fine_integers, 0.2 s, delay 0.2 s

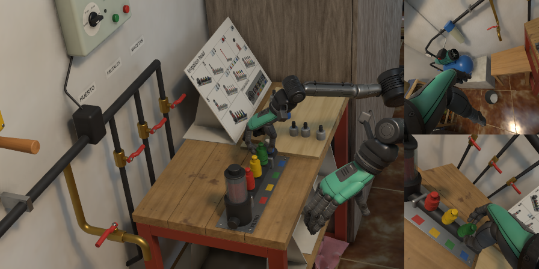R 558 -282 857, -2 0 -100, 97 -24 -2, 32, tips 15 23 124, 24 71 126, 6 70 125, -10 41 59, -22 41 54. L 428 305 1075, 0 0 -100, -99 -17 0, 96, tips 15 12 123, 21 -106 124, 4 -106 125, -13 -107 122, -28 -104 102. Base. Camera 594 1346 1970, 7 -84 -54, -99 -1 -11
55796,-28173,85685,-24598,-19330,202,3202,1468,2332,12434,2417,7100,12586,598,6969,12525,-995,4100,5932,-2203,4070,5390,42762,30503,107489,23970,-20290,-81,9600,1509,1199,12309,2107,-10567,12423,400,-10621,12529,-1252,-10689,12154,-2812,-10440,10220,0,0,0

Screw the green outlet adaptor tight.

55883,-28402,85689,-13553,-28429,86,3251,1412,2322,12437,2417,7000,12586,599,6934,12518,-985,4013,6478,-2103,3870,5790,42764,30494,107498,23978,-20292,-94,9600,1509,1199,12309,2107,-10566,12423,400,-10621,12530,-1252,-10689,12154,-2812,-10440,10220,1,1,-2
